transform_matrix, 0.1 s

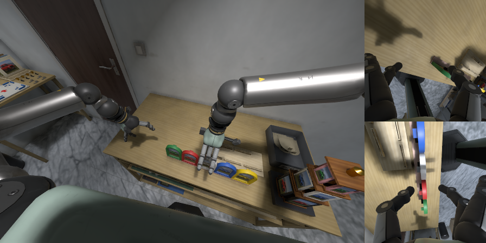R 407 -51 231, -7 3 -100, -99 12 7, 51, tips 0 -33 145, 23 103 129, 0 36 146, -23 103 129. L 467 304 190, 21 -30 -93, 31 -88 36, 99, tips 0 60 145, 23 -100 131, 0 -57 147, -23 -102 129. Base. Head 11 50. Camera 133 17 741, 63 12 -77, 19 -98 0
right matrix: -0.120 -0.990 -0.069 0.407 -0.993 0.118 0.028 -0.051 -0.019 0.072 -0.997 0.231; gripper: 0.051; thumb: 0.000 -0.033 0.145; index: 0.023 0.103 0.129; middle: 0.000 0.036 0.146; ring: -0.023 0.103 0.129
left matrix: 0.928 0.306 0.212 0.467 0.360 -0.883 -0.301 0.304 0.095 0.356 -0.930 0.190; gripper: 0.099; thumb: 0.000 0.060 0.145; index: 0.023 -0.100 0.131; middle: 0.000 -0.057 0.147; ring: -0.023 -0.102 0.129
base: 0.000 0.000 0.000
head: 0.196 0.872

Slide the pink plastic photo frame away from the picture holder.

right matrix: -0.120 -0.990 -0.068 0.406 -0.993 0.118 0.029 -0.051 -0.020 0.070 -0.997 0.232; gripper: 0.017; thumb: 0.000 -0.023 0.142; index: 0.023 0.100 0.131; middle: 0.000 0.022 0.143; ring: -0.023 0.100 0.131
left matrix: 0.928 0.305 0.212 0.465 0.359 -0.884 -0.300 0.304 0.096 0.354 -0.930 0.191; gripper: 0.100; thumb: 0.000 0.059 0.145; index: 0.023 -0.104 0.128
base: -0.001 0.001 -0.001
